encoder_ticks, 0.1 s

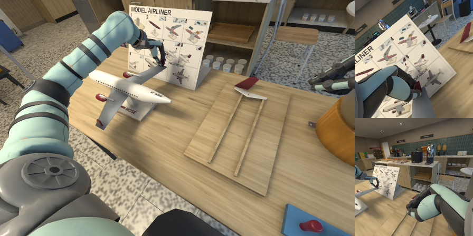R joints 92 75 -56 126 97 -51 104, 466 -38 277, -13 73 -67, 98 18 0, 0, tips 11 34 103, 18 40 105, 3 41 105. L joints 47 76 -17 86 101 -78 37, 596 427 131, 1 -16 -99, -100 3 -2, 1, tips 12 -33 105, 17 -46 106, 3 -46 105. Torso joints 182. Base. Head 32 42. Camera 169 45 472, 48 39 -78, 52 -85 -11
3098,2898,1408,3483,3146,1462,3226,0,11,34,103,18,40,105,3,41,105,2579,2916,1852,3024,3201,1161,2470,1,12,-33,105,17,-46,106,3,-46,105,182,0,0,2048,2412,2526

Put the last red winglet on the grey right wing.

3098,2898,1409,3483,3147,1462,3226,0,11,36,102,19,41,105,4,40,104,2575,2916,1853,3026,3198,1165,2469,0,15,-58,92,16,-29,98,4,-39,102,182,0,0,2048,2410,2526
